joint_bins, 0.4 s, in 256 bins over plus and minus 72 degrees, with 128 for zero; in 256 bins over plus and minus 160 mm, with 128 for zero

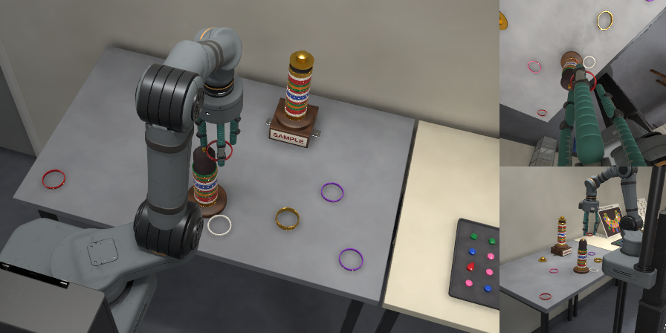R joints 52 -52 5 117 -18 67 -13, 435 -127 251, 1 0 -100, -10 -100 0, 59. Torso joints 782. Base. Camera -396 -417 1388, 57 15 -81, 29 -96 3

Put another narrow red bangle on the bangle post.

121 125 128 129 128 126 138 103 128 128 128 128
